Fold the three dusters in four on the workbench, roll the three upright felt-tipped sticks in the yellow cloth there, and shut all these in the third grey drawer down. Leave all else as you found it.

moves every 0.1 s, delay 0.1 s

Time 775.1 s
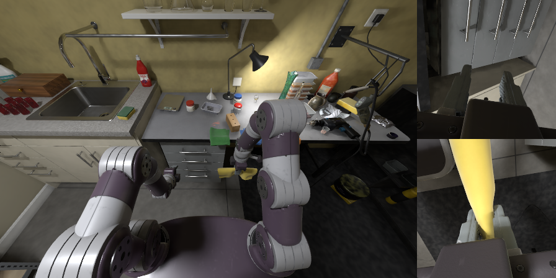C548 R539672344500600500500500600021e541552312 L453677348502567574499574433041e452569292 E500548

R500519500e500520501 L500520499e500520500
R501519499e500520500 L500519499e500520500
R501520499e500521500 L500519499e500520500
R500520499e500521500 L500520499e500521500
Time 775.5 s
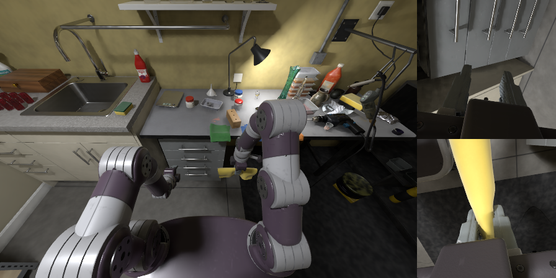C548 R539673344500600500500500600021e541552312 L453677348502567574499574433041e452569292 E500548

R500520499e500521500 L500520500e500521500
R500519499e500520499 L500519499e500520500
R500519499e500521500 L501520499e500521500
R500519499e500520500 L501519500e500520500
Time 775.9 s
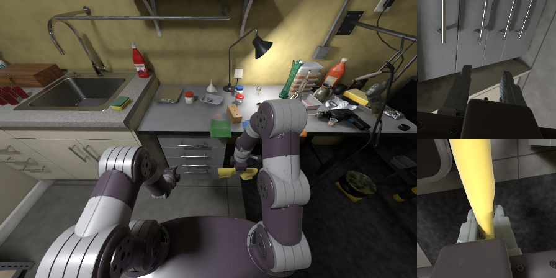C548 R539672344500600500500500600021e541552312 L453677348502567574499574433041e452569292 E500548

R500519500e500520500 L500519500e500520500
R500519500e500520500 L500519499e500520500
R500520499e500520500 L500520499e500520500
R500520499e500521500 L500520499e500521500
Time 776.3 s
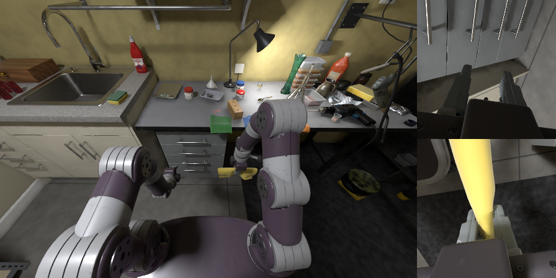C548 R539672344500600500500500600021e541552312 L453677348502567574499574433041e452569292 E500548

R500519499e500521500 L500519499e500520500
R500517500e500519499 L500517499e500518499
R500515500e500518497 L500515500e500517498
R500512499e500515496 L500512500e500514497
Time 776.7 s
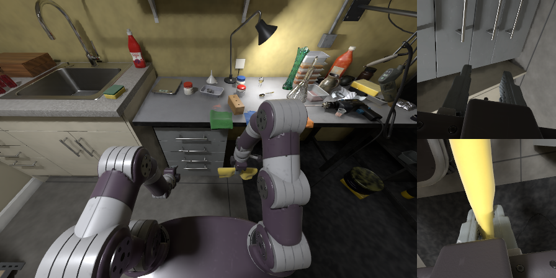C548 R539672344500600500500500600021e541552312 L453677348502567574499574433041e452569291 E500548

R500509499e500511498 L500509499e500510498
R500505499e500506500 L500505499e500506500
Le500503501
L500501500
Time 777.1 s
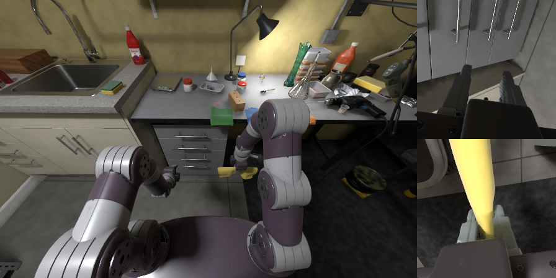C548 R539670344500600500500500600021e541552311 L453675348502567574499574433041e452569291 E500548

R500500500
L500500499
hold
hold
hold
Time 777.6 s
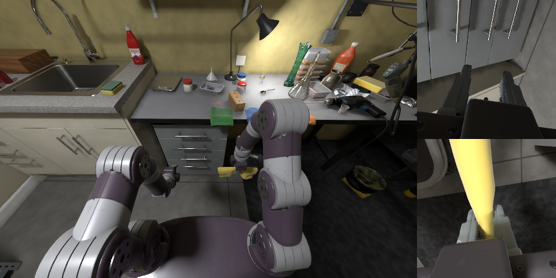C548 R539671344500600500500500600021e541552311 L453676348502567574499574433041e452569291 E500548

hold
hold
L502504502501500500500
L504510506502500500500e503513517
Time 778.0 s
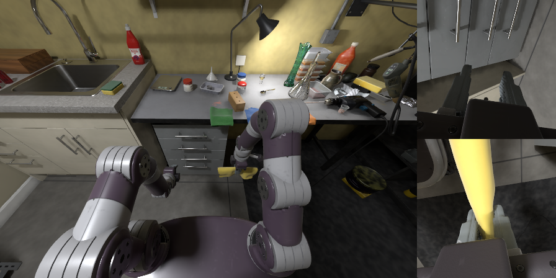C548 R539671344500600500500500600021e541552311 L453676348502567574499574433041e452569291 E500548

L507516510503500500500e505519528
L509521513505501500497e507526530
L510524515506501500500
L511525517506501500500
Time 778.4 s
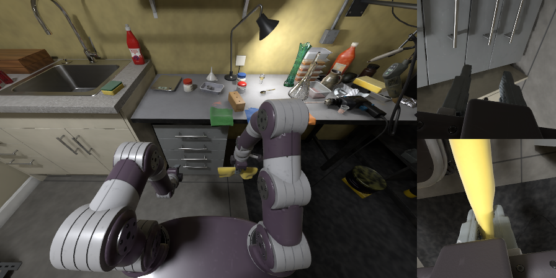C548 R539671344500600500500500600021e541552311 L456682352502564577498577436040e454577301 E500548

L511525518506501500500
L511526518506501500500
L512526519506501499500
L512525520506500499500
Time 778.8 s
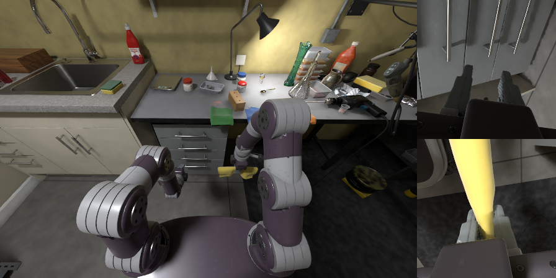C548 R539670344500600500500500600021e541551310 L461693361503557582498582443038e458592308 E500548

L512525521506500500500
L513525520506499500500
L514524521507499500500
L513524522507499500500
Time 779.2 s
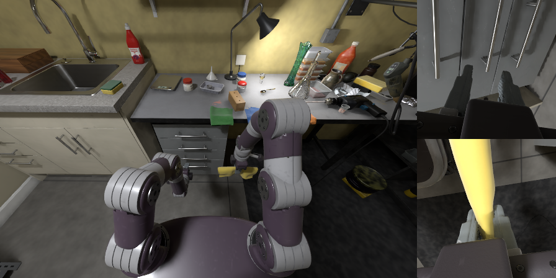C548 R539670344500600500500500600021e541551310 L466705370503549587498587451038e463608312 E500548

L511523523506499500500
L509520523506499500500
L506516523505499500500
L502512523503499500500
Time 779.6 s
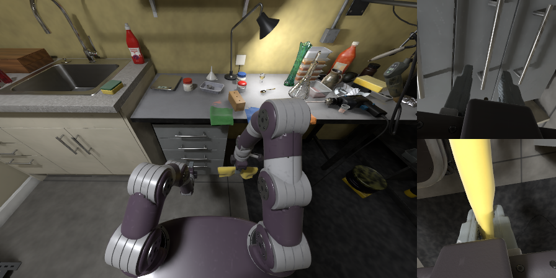C548 R539670344500600500500500600021e541551310 L471715380501540592499592460038e467625315 E500548

L501508519
L500505514
L500502508
hold
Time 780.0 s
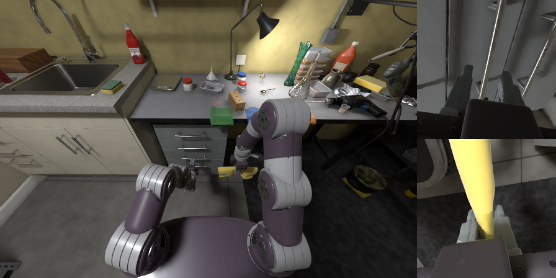C548 R539670344500600500500500600021e541551310 L472720389500537593500593463038e467632317 E500548

hold
hold
hold
hold
L500501504
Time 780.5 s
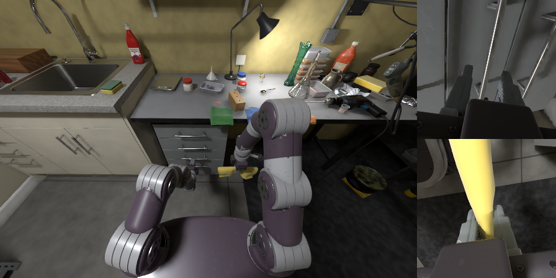C548 R539670344500600500500500600021e541551310 L472720390501538593499593462038e466632317 E500548

L500504509
L500507513
L500507515
L500507515
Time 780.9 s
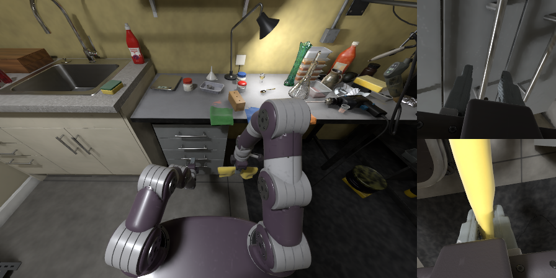C548 R539670344500600500500500600021e541551310 L472722393501538593499593462038e466635318 E500548

L499506515
L499504513
L500503510
L500502507
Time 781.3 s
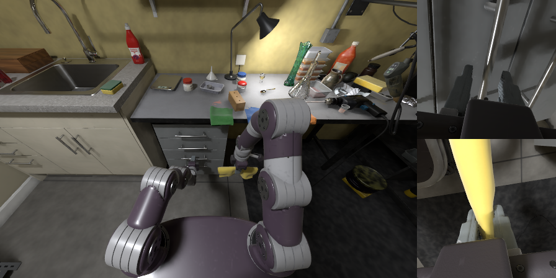C548 R539670344500600500500500600021e541551310 L472725400501538593499593462038e465641319 E500548

L500501505
hold
hold
hold
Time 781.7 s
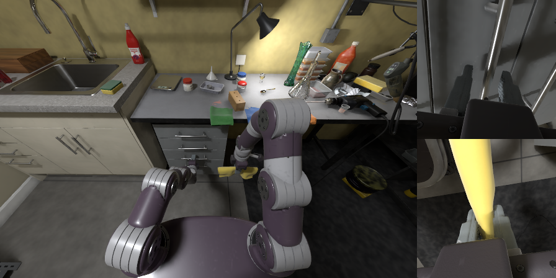C548 R539670344500600500500500600021e541551310 L472726403501538593499593462038e465642319 E500548

L500499499500500500462
hold
L500499500
hold
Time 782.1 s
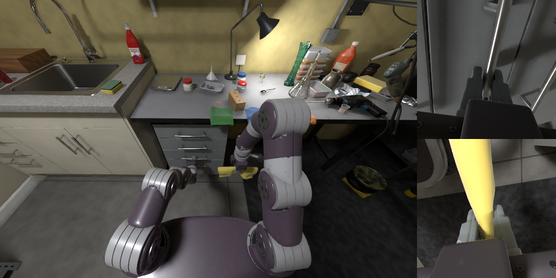C548 R539670344500600500500500600021e541551310 L472726402501538593499593462012e465642319 E500548

hold
hold
L500499498
L500499496
L500499494
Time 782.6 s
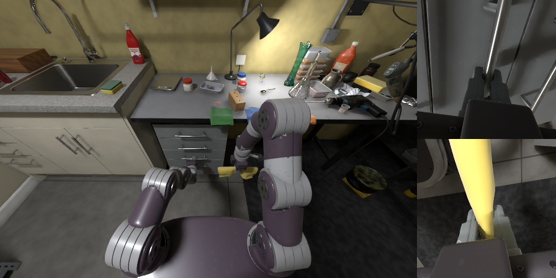C548 R539670344500600500500500600021e541551310 L472726402501538593499593462012e465642319 E500548

L500499492
L500499490
L500499489
L500499490
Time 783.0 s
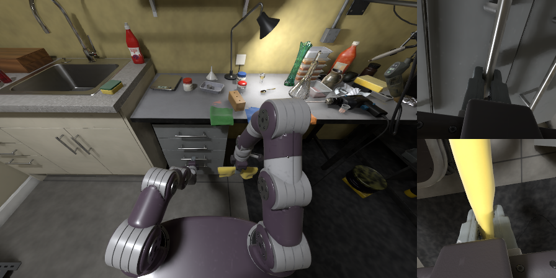C548 R539670344500600500500500600021e541551310 L472726401501538593500593462012e465642319 E500548

hold
hold
hold
hold
